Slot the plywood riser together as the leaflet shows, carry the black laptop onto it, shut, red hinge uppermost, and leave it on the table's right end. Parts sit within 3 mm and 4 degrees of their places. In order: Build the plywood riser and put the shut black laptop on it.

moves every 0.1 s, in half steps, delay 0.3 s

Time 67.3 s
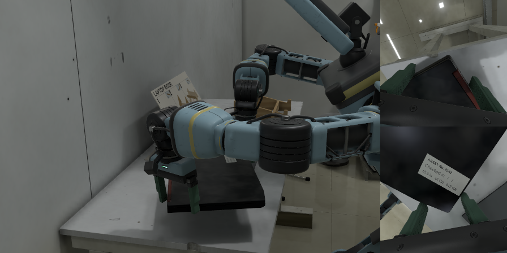C517 R537626584493599491431502572062e567560661 L486622505509600505429503571101e541569454

R489470474
L514482530
hold
hold
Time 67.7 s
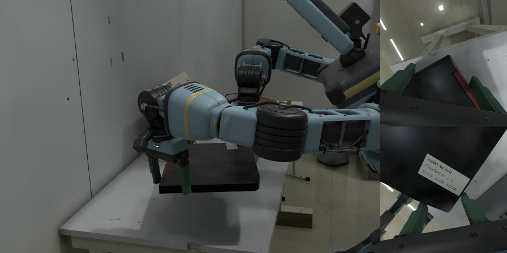C517 R538618582493599490434503575062e567556660 L484613505509600503433504574101e540566457

hold
hold
B500498500
B500496499
B500493499
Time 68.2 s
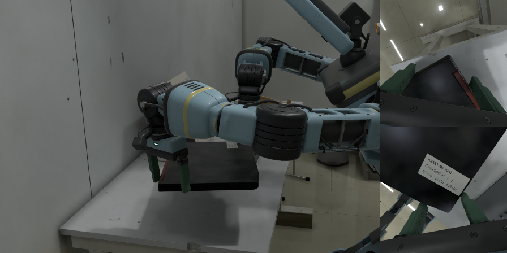C517 R538618582493599490434503575062e567556660 L484613505509600503433504574101e539566457

B499492499
B499490498
B499488498
B500487498
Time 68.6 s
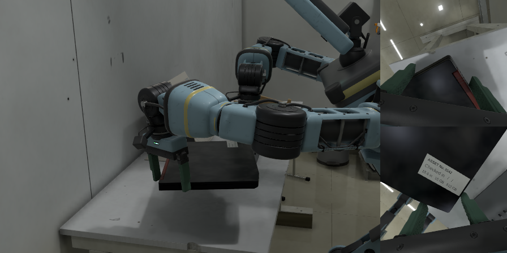C517 R539618584493599490435503576062e568556663 L484613508509600503433504574101e540566459

B500485498
B499483497
B499482497
B499481497
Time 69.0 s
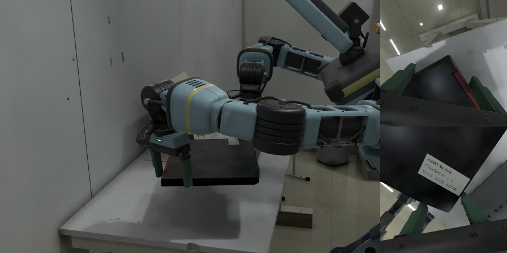C517 R540618590493599490435503576062e570556669 L485613514509600503434504575101e540566466

B499479497
B499477497
B499475496
B499474496
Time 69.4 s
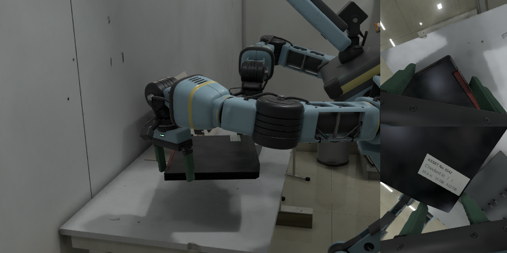C517 R543618599492599490436503577062e573556677 L487613524509600503434504575101e542566475

B498473496
B498471495
B499470495
B499469495
